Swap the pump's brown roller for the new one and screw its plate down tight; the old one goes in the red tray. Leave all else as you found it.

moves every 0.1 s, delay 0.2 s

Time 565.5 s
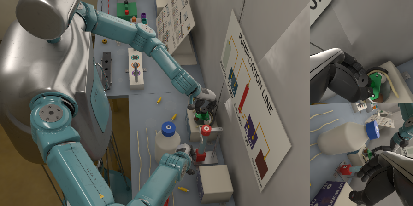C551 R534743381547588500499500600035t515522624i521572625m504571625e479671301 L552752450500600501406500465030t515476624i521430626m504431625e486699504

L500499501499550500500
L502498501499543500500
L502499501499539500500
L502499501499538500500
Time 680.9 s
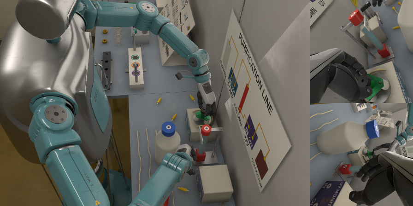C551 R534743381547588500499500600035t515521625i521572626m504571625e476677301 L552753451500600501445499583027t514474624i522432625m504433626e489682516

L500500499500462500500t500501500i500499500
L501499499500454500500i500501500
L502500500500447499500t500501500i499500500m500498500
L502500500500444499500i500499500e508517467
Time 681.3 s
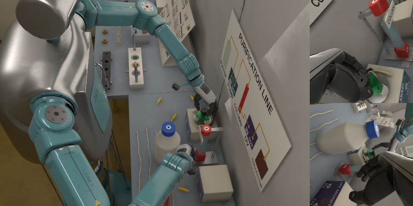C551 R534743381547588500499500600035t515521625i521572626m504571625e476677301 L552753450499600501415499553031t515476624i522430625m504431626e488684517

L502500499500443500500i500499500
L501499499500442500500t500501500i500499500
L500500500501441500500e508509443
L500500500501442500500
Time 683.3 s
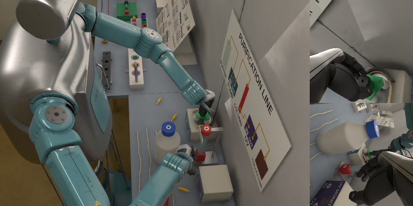C551 R534744381547588500499500600035t515521625i521572626m504571625e476677301 L553752450500600501435501424026t515474624i521433625m504434625e493693489

L499500500500557500500t500487496i499510497m500506498
L499500501500557500500t500486496i499510497m500507498
L499501500499555501500e496479527
L499500501499546501500t499487496e502474515
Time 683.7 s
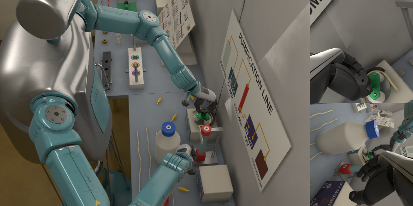C551 R534743381547588500499500600035t515521625i521572626m504571625e476677301 L552752450500600501400500496022t516471624i521434625m504434625e490688510

L500500501499537500500
L500500501499532500500
L500500501500530500500t500488497
L501500501500531500500i500509498
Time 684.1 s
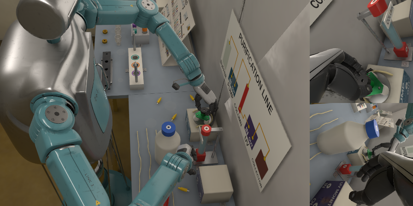C551 R535743381547588500499500600035t515521625i521572626m504571625e476677301 L552753450500600501420499560022t516471624i521434625m503434625e489680517

L501500501500532500500t500487497i500510498
L501500501500532500500t500486496e501521484
L500500500500524500500
L500500500500512500500t499486496
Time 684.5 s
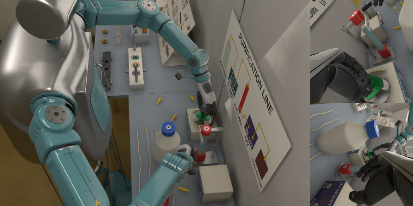C551 R534744381547588500499500600035t515521625i521572626m504571625e476677301 L552753451500600500453500588022t516472624i521435625m504435625e490681515

Lt499488497i499508498m501505498
Lt499491497i499506498
hold
Lt499493498i500504499m500503499
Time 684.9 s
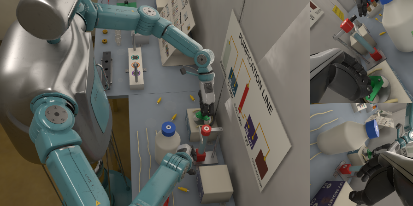C551 R534743381547588500499500600035t515521625i521572626m504571625e476677301 L552752451500600500474500596022t516472624i521435625m504435625e491685511

Lt500497500i500501500m500501500
L500500501500496500500t500500501i500499500m500499500
L500500501500484500500t500501500i500498500m500498500
L500501501500472500500t500501500i500498500m500498500
L500500500500466500500t500502500i500498500m500498500e495492515
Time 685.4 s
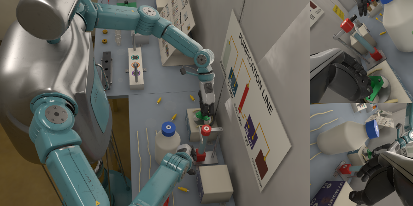C551 R534743381547588500499500600035t515521625i521572626m504571625e476677301 L552752450500600500472500596024t516473624i521434625m504434625e491685511

L500500499500466500500t500505500i500496500m500495500
L500500499499466500500t500504500i500496500m500495500
L500500499499466500500i500497500m500497500
L500500499500462500500
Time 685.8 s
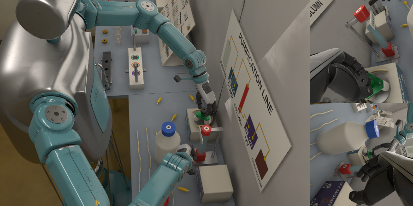C551 R534743381547588500499500600035t515521625i521572626m504571625e476677301 L552753451500600501434499575030t515475625i521431625m504431625e489682517

L501499499500454500500
L502500500500447499500
L502500499500443499500
L501500499500442500500e510515456
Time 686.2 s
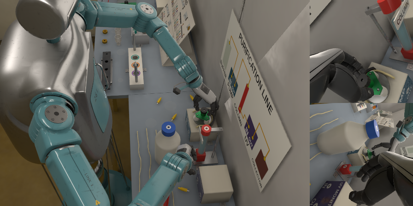C551 R534744381547588500499500600035t515521625i521572626m504571625e476677301 L552753450499600501407499538035t515478624i521428626m504428626e488686516

L501500500500442500500
L501500500501442500500
L500501500501442501500e507503438
L499501500501450501500
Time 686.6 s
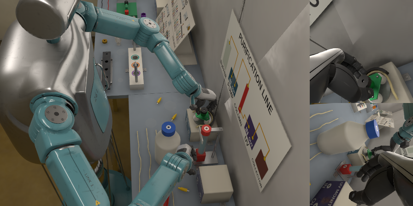C551 R534744381547588500499500600035t515521625i521572626m504571625e476677301 L553752450500600499409499459035t515478624i521428626m504428626e491693499

L498500499501472500500e504493468
L498500500501491500500
L500500501500499500500
hold
